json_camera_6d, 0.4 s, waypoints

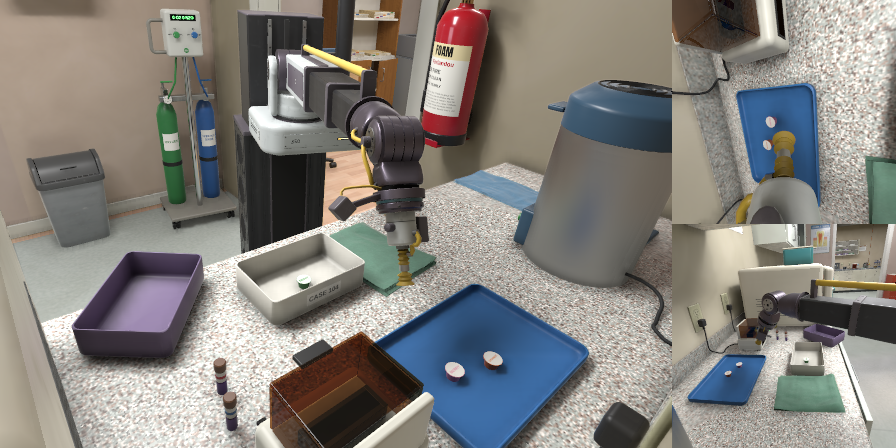R 93 81 568, 7 100 -2, -69 7 72, 40. Camera 1350, 6 -87 -49
{"arm": {"position": [0.093, 0.081, 0.568], "rotation": [-0.723, 0.037, -0.690, -0.687, 0.067, 0.724], "gripper": 0.040}}

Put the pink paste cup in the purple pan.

{"arm": {"position": [0.154, 0.147, 0.543], "rotation": [-0.721, 0.238, -0.650, -0.692, -0.274, 0.667], "gripper": 0.040}}
